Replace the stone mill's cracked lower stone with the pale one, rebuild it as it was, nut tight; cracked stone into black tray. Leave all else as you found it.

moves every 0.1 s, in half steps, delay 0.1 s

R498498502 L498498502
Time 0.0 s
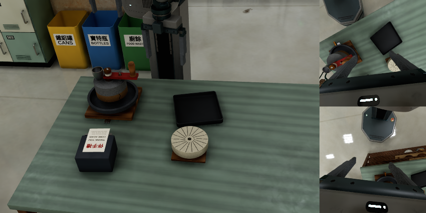C540 R426671631500600500589500454128e345618646 L491674533500600500589500454128e565621572

B502503502
B506512508
B511524517
R507500496 B517535525
B522545532
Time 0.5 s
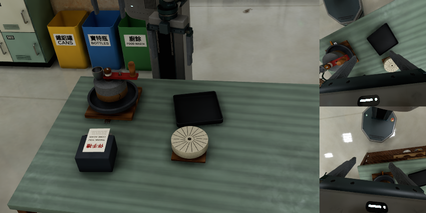C540 R432671625500600500590500457128e349618639 L499674529501600500590499457128e571621570

B525553537
B526558540
B527559542
B527558542
B525555540
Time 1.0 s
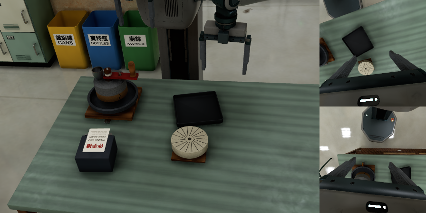C540 R466671594500600500595500470128e379618599 L546674508500600500595500470128e608621560

B523549535
B519541529
B515531522
B509519514
hold
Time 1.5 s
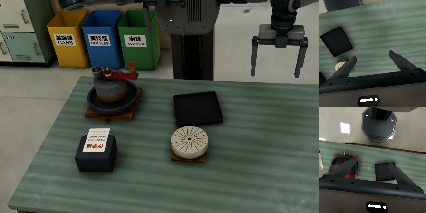C540 R494671575499600501598501481128e409618568 L582675498499600500598501481128e641621556

hold
hold
hold
hold
hold
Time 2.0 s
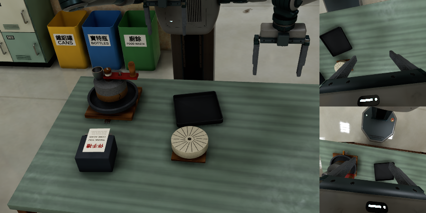C540 R493671575500600500598500481128e411618566 L582674499500600500598500481128e643621556

hold
hold
R496498504500502500460 L494496505500498500466
R488500499500506500460 L483498509502494500500
R477500492500516500460 L467500515504486502500
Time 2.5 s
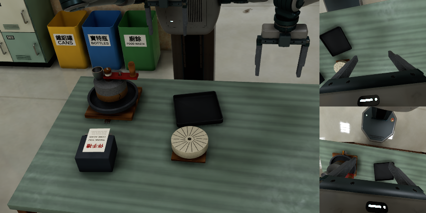C540 R494671575500600500598500481110e411618566 L583674498500600500598500482104e644621556

R447502480500536500460 L434498527508474505500
R418504467500554500460 L401498538509462507500
R395506457500570500486 L376496548513452509500e446480468
R383508453498580500500 L363498555515448511500e440476467
R380506450498584500500 L359498555515444511500e438476467
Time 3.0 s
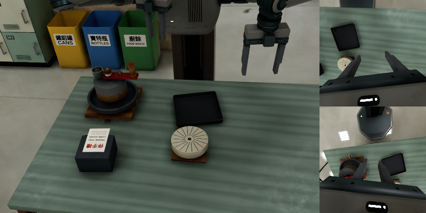C540 R481672569500600501587500451042e400620572 L566675504495600506600505505094e638619552

R380506450498584502500 L359498557517444511500e436478467
R378506450500584502500 L359498555517444511500e434480469
R378508450500584502500 L359498555517444511500e434480471
R378508450500584500500 L357498555515444513500e432482472
R378506450498584502500 L357496555515444513500e432480474
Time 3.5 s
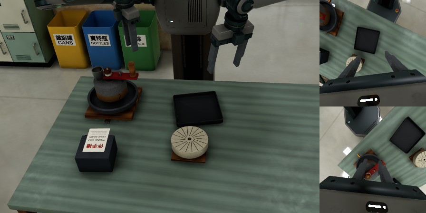C540 R456674558500600501543501410042e381625588 L537675515484598513589509544094e625614546

R382506450498584502500 L357496553515444513500e430478478
R387506453498580502500 L359496553517444513500e427478480
R409506463498564502500 L359496551517442511500
R432504472498548502500 L359496551515442511500
R461500485500528502500 L359496551515444513500e417472487
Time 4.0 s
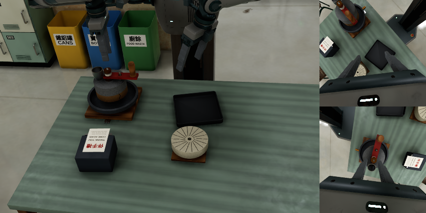C540 R433675548501600501490501401042e370629600 L508674526471595515564508577094e610608542

L361498551515444513500e414468493
L366498547515446513500e412466499
L374498542513448511500e411466503
L397496534511458511500e425472504
L426496526507470509500
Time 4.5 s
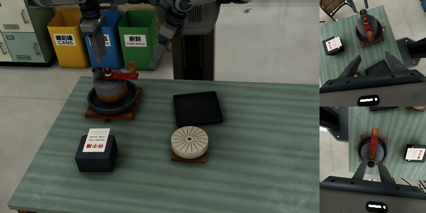C540 R429675546500600501481501402042e369629602 L480674535459591511529502596094e592601542

L461496515504482506500
L483498509
R504498500
hold
hold
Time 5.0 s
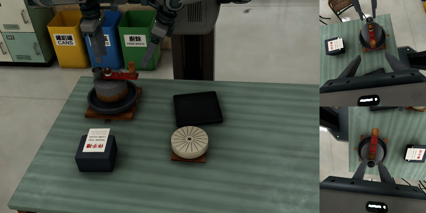C540 R429675546500600501481501402042e369629602 L472674538455589508519500598094e585597543

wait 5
L504498502
R506496502 L506496502
hold
hold
hold
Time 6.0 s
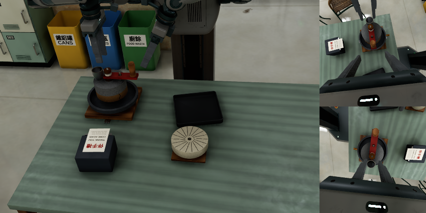C540 R429675546500600501481501402042e369629602 L472674538455589508519500598094e586597543

hold
R504504504498510500500
R508512505498520500500
R509522507500532500500
R511530507500540500500
R511534507500546500500e500506498
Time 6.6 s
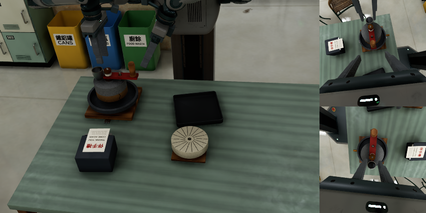C540 R430677547500600500472500404042e369630602 L472674538455589508519500598094e586597543

R512536505500544500500e500506498
R510540505500534500500
R510548505500522500500
R506550504
R504544502
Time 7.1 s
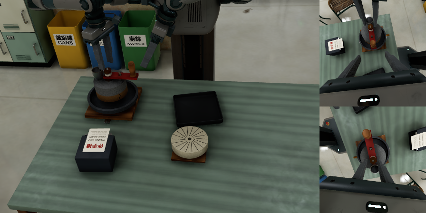C540 R432685548500600500447500415042e368632602 L472674538455589508519500598094e586597543

R502528502
hold
hold
hold
R504498502500500500477
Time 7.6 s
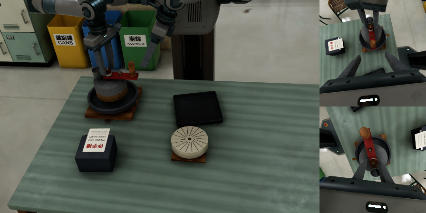C540 R432691548500600500446500416042e368635602 L472674538455589508519500598094e586597543

hold
hold
hold
R506498504500492500500
R506498504500456500500
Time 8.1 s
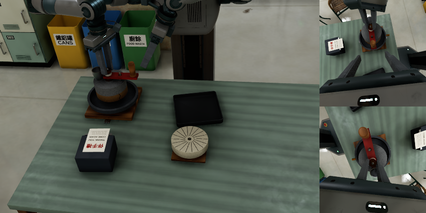C540 R432692547500600500446500416027e368635602 L472674538455589508519500598094e586597543

R506498504500414500490e502506494
R506498504500380500500
R506498504500372500500
R508498505500406500500
R508498505500446500500
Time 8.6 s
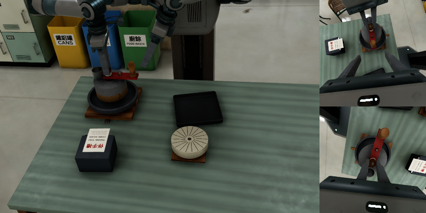C540 R432692547500600500506500400027e368636601 L472674538455589508519500598094e586597543

hold
hold
hold
hold
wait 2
R506498506500544500510
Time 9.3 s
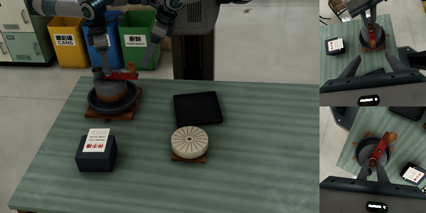C540 R432691547500600500521500402027e368637601 L472674538455589508519500598094e586597543

R502498504500580500504e500494502
R488498499500578500500
R478498496500548500500
R481498509
R497498518
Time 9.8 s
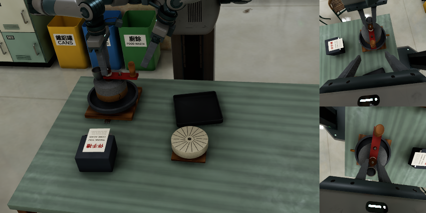C540 R430692547500600500483500401032e367636602 L473674538455589508519500598094e586597543

R535496513
R568496503e530488454
R567496489e536484447
R539498485 L506496504500500500500
R479498490
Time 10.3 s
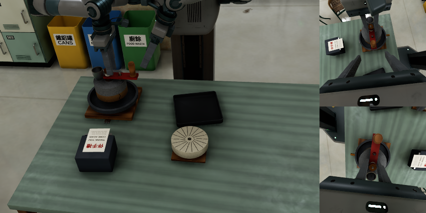C540 R437692547500600500482500402031e370635598 L472674538455589508519500598094e586597543

R432498503
R432500521
R466498527
R527500516
R572498500
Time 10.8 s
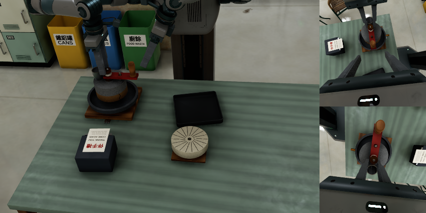C540 R428692548500600500482500402032e366636604 L472674538456589508519500598094e585597543

R575496488
R543496483
R481496492e496504506
R431500505e470506546
R432500521e466508553
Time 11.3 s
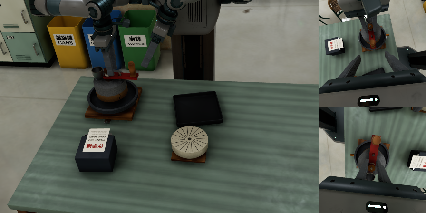C540 R435691546500600500482500402031e370635597 L473674538455589508519500598094e586597543

R466500525
R529498514
R574498500
R575498488
R543498483
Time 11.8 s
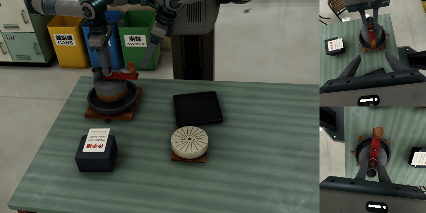C540 R434692547500600499482499402032e368635601 L472674537456589509519500598094e586597543

R479496490
R432498503
R432500521
R466500525
R527500516e509488491
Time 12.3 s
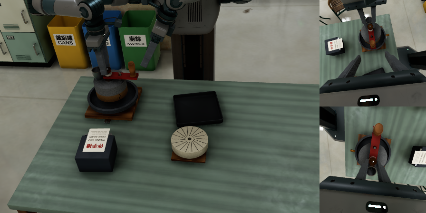C540 R429691548500600500482500402031e367637602 L472674538456589508519500598094e585597543

R574498500
R575498488
R543496483
R481496490
R432498503
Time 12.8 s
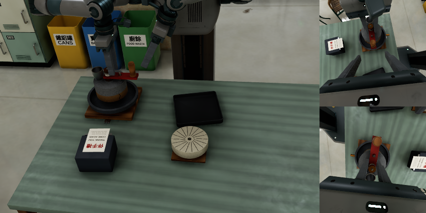C540 R437691546499600500482500402031e370635597 L473674538455589508519500598094e586597543

R432500521
R464500525
R527500516
R574496500
R575496488e539482443
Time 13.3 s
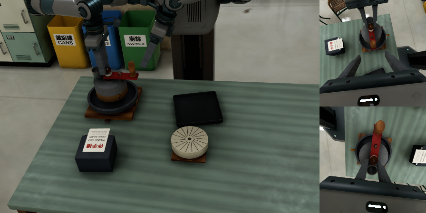C540 R430692548500600499481499402033e366636604 L472674538456589509519500598094e585597543

R543496483e527490460
R481496492e496504506
R434498503e471516542
R434500521e466514551
R466500525
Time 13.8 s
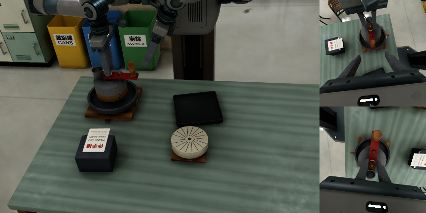C540 R432691547500600500482500402032e369635600 L473674538456589508519500598094e585597543

R527500516
R574498502
R576498500
R554498506
hold
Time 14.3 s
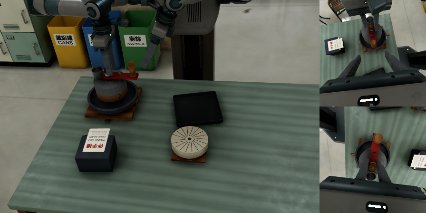C540 R437692547500600500482500402031e369635599 L473674537456589509519500598094e586597543

hold
hold
hold
R501498486
R492498477
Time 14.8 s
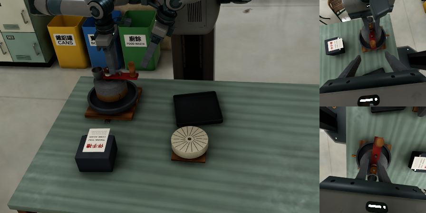C540 R438692548500600500482500402031e370635597 L472674538456589509519500598094e585597543

R461498485
R430498500
R434498521
R462498523e479500536
R523500514
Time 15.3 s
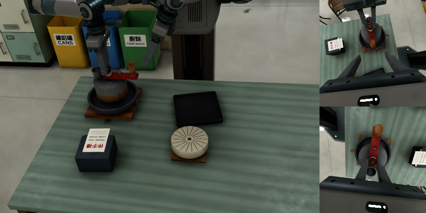C540 R429691547500600500482500402031e367637602 L473674538456589508519500598094e586597543

R572498500
R573498486
R544496481
R479496490
R431498505
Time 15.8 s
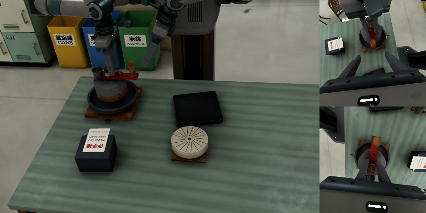C540 R438691545499600500482500402031e371635597 L473674538455589509519500598094e586597543

R432500521
R464500525
R525500514e507494491
R572498500e532484452
R575496486e539482443
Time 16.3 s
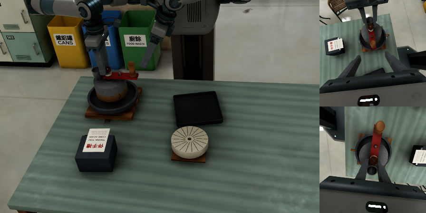C540 R430692548500600499481499402033e366637604 L472674538456589509519500598094e585597543

R542496481
R481496490
R431498505
R434500521
R464500523
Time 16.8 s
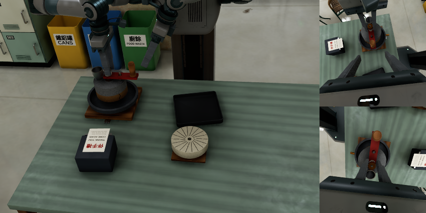C540 R432691547500600501482501402032e369635600 L473674538455589508519500598094e585597543

R525500514
R572498500
R573498486
R542496481
R479496490e495500508
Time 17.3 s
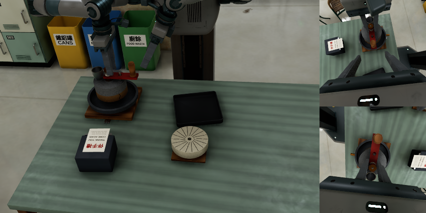C540 R437692546499600500482500402031e370635598 L473674538456589509519500598094e586597543

R431498505
R434500523
R464500523
R527500514
R572498498
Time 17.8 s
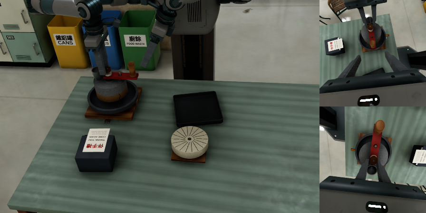C540 R429692548500600500482500402032e366636604 L472674538456589508519500598094e585597543

R573496486
R542496481
R479496490
R431498505e470510544
R434500521
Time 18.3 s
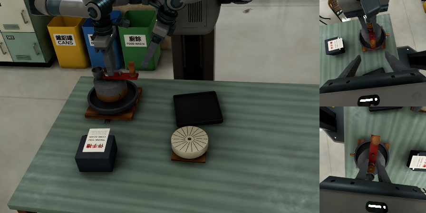C540 R436691546500600500482500402032e370635597 L473674538455589508519500598094e586597543

R464500525
R527500514
R572498500
R573498486
R542496481
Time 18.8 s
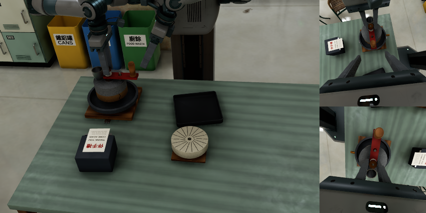C540 R434692547500600499482499402032e368636601 L472674538456589509519500598094e586597543

R489496487
R452498498
R455496510
R475492512498506500500
R498492506498542500500e497488510
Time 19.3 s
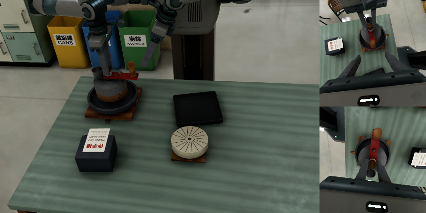C540 R432691547500600500482500402031e368636600 L472674538456589508519500598094e585597543

R506494506500578500500e502484504
R506496504500576502500
hold
hold
R502498502500504500500
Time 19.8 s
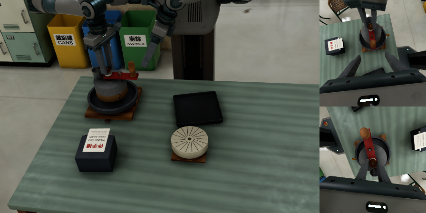C540 R432691547500600500447500415031e368634602 L473674538456589508519500598094e586597543

hold
hold
R502498502500500500488
hold
R502498502
hold
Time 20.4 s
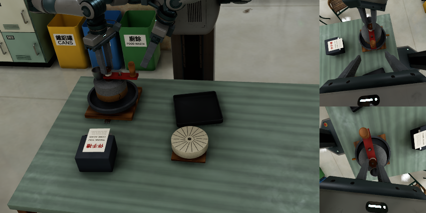C540 R432691547500600500446500416029e368634602 L472674538456589509519500598094e585597543

R504496502500476500500
R504494502500434500500
R504492502500396500500e503510492
R502492502500374500500e503512492
R502492502500388500500e502508494
R502494502500428500500
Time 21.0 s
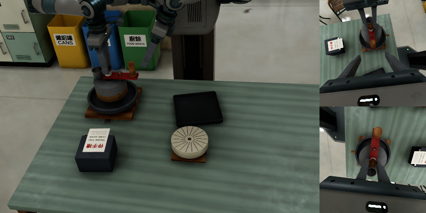C540 R432690547500600500490500401029e368635601 L472674538456589509519500598094e585597543

hold
hold
hold
hold
R504480502
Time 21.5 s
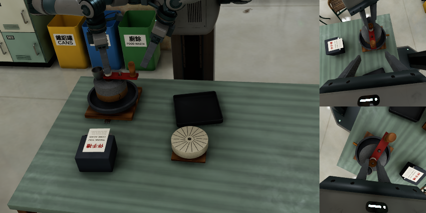C540 R432690547500600500521500402029e368636601 L472674538456589509519500598094e585597543

R502460500
R495444492500502500500
R484444479500504500500
R464476453500512500500
R443514429500518500500
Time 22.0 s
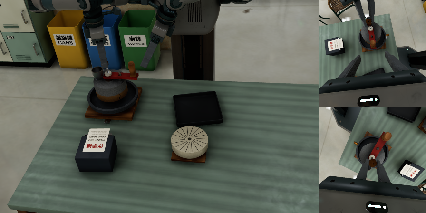C540 R430682545500600500520500402029e369633601 L472674538456589508519500598094e585597543

R429546412500522502500
R423560406498522502500e508530477
R421564403498524502500e510530475
R422566401498524502500e515530469
R420566401498524502500
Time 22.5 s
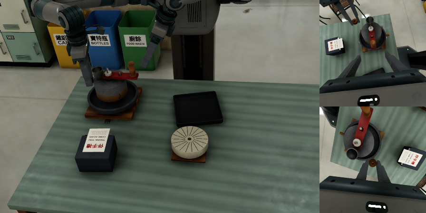C540 R415691527501600501504501400029e370637597 L472674538456589508519500598094e585597543

R420568401498524502500
R423574406498524502500
R429584414498524502500
R442592427498520504500
R454596444496516504500
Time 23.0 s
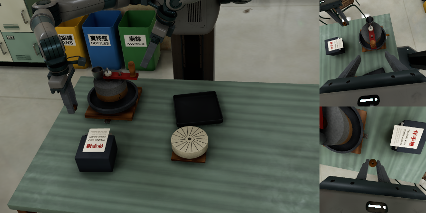C540 R399707507501600501487502401029e375644589 L472674538456589508519500598094e585597543

R469598459
R480598474498504502500
R489584487
R496568496
R500546498
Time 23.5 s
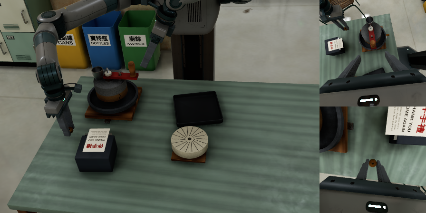C540 R393727500500600501482501402029e378654584 L472674538456589508519500598094e585597543

R502534502
R502518500
hold
hold
hold
